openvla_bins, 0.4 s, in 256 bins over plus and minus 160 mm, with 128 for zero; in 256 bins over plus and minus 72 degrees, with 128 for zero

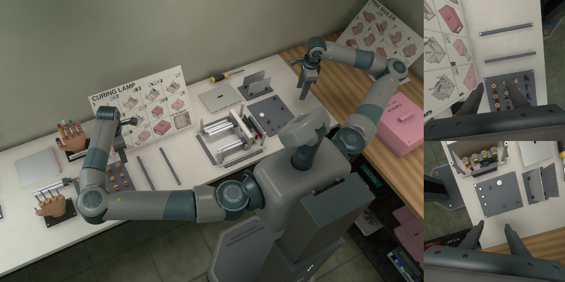R 404 -225 1724, -4 57 82, -4 -82 56, 60. L -376 54 1580, -1 56 83, 44 75 -49, 62. Base. Camera 1464, 4 -57 -82

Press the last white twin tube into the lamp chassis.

128 128 128 128 128 128 119 50 148 112 128 128 128 123 128 128 128
